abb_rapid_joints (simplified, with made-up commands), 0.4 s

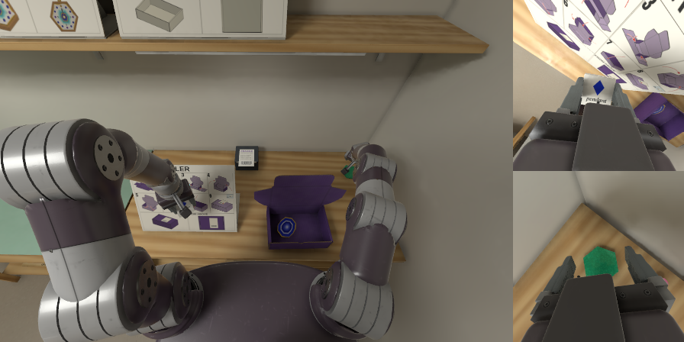R joints 24 70 18 40 -32 20 45, 651 -500 76, 43 -39 -81, -67 -74 1, 94. L joints 12 -4 34 122 -1 21 16, 342 248 214, 13 3 -99, 45 -89 3, 53. Torso joints 775. Base. Head 0 52. Camera 18 -1 824, 61 0 -79, 0 -100 0
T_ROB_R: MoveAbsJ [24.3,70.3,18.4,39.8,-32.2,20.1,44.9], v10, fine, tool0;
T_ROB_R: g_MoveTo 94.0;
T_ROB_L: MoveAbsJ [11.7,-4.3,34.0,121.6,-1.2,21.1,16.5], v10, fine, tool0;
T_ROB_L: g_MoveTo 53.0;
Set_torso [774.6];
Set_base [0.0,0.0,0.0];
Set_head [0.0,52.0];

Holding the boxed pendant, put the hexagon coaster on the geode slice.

T_ROB_R: MoveAbsJ [24.0,72.2,18.7,38.2,-33.3,19.7,46.2], v40, fine, tool0;
T_ROB_L: g_MoveTo 43.6;
Set_base [0.1,0.0,0.0];
